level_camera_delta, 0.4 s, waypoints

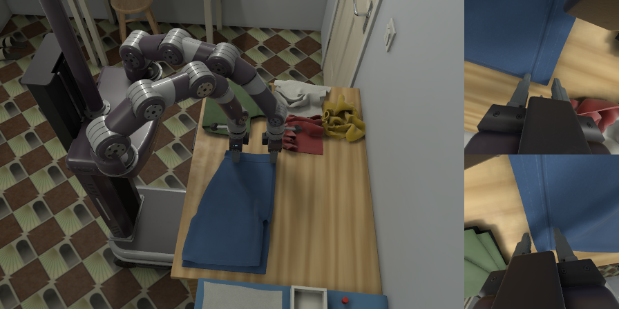R 6 1309 900, -2 100 -7, -9 -7 -99, 48. L 147 1300 888, -1 100 -7, -1 7 100, 45. Base. Camera 2140, -1 83 57, 100 1 0

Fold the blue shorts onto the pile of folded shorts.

R500512499 L500512499 B500500500
